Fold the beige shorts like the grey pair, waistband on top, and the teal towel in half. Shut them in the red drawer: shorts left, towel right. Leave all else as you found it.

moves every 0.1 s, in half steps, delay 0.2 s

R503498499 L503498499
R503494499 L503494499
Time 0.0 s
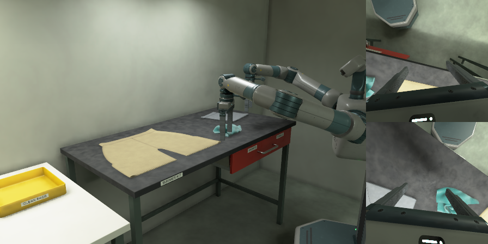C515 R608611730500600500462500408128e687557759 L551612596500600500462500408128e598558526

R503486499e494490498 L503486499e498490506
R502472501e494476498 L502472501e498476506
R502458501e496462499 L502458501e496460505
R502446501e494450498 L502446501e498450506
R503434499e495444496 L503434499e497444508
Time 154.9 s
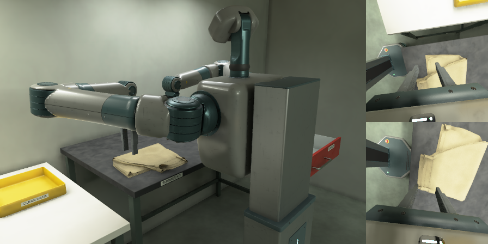C515 R485612578500600500430500571058e551536631 L440612543500600500430500571057e395539472

hold
hold
hold
hold
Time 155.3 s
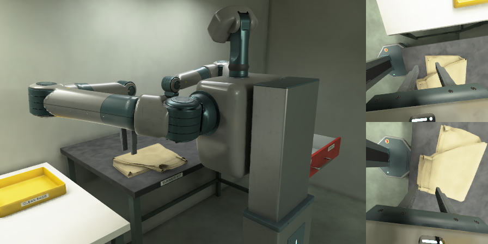C515 R485612578500600500430500571058e550536631 L440612543500600500430500571057e394539472

hold
hold
R487498519 L493498521
R469500540498500499500 L482500545498500499500
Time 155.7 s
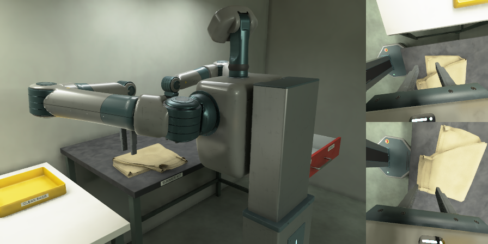C515 R485612578500600500430500571058e550536631 L440612543500600500430500571057e394539472

R449502565497500497500 L469504570497500497500
R439506580 L462506584497500497500
R432510590497500497500 L456510595497500497500
R426512595497500497500 L452514600497500497500
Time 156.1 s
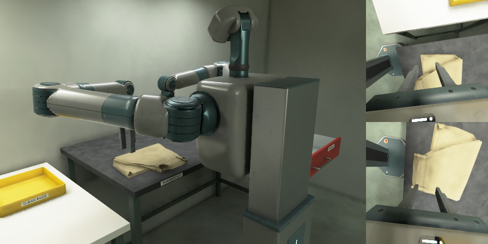C515 R479612584501600499430502571058e550537631 L436612551501600499430501571057e395540476

R425518596497500497500e462520488 L451520601497500497500e531518579
R428524595497500497500e455520484 L450526599495500496500e536518585
R434534591497500497500 L451536591495500496500
R441544583497500497500 L454544581495500496500
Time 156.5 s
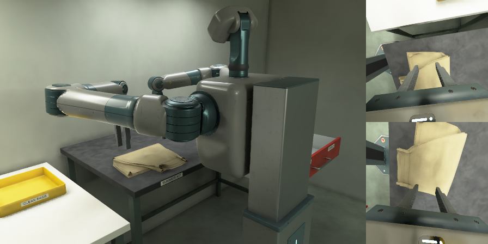C515 R467615600504600496430505571058e546540630 L428615567504600496430505571057e399543487

R452550570497500497500 L461550569497500497500
R461548556497500497500 L468546554499500497500
R476534536 L482532534
R488516517 L490516516
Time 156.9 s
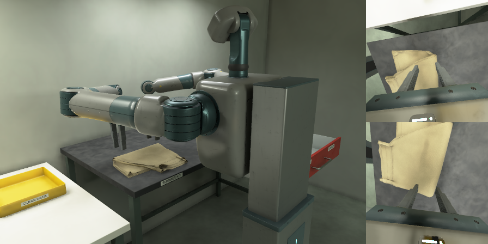C515 R458621613506600493430509571058e538545627 L421621580507600493430510571057e405547500

R497504503502500501500
hold
L501498498
hold
